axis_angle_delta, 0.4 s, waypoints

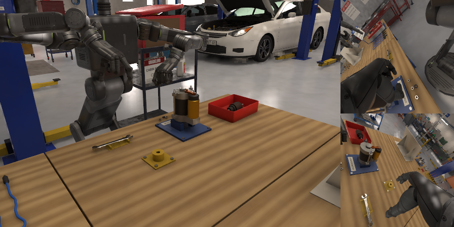R 402 -245 1083, 0 0 -100, 87 50 0, 92, tips 15 -7 124, 24 100 125, 6 100 125, -10 40 66, -22 39 59. L 314 78 964, 0 -1 -100, 13 99 -1, 16, tips 17 -25 107, 17 -68 108, 6 -44 74, -10 -40 66, -22 -39 59. Base. Camera 1147 -740 1312, -64 66 -39, 72 69 -2

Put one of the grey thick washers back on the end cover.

right position: 0.1 0.0 0.0; thumb: 0.0 0.0 0.0; index: 0.0 0.0 0.0; middle: 0.0 0.0 0.0; ring: 0.0 0.0 0.0; little: 0.0 0.0 0.0
left position: 0.1 -0.2 -16.8; rotation: 0.64 0.37 -0.67 0.8; gripper: 1.6; thumb: 0.0 0.0 0.0; index: 0.0 0.0 0.0; middle: 0.0 0.0 0.0; ring: 0.0 0.0 0.0; little: 0.0 0.0 0.0
base: 0.0 0.0 0.0
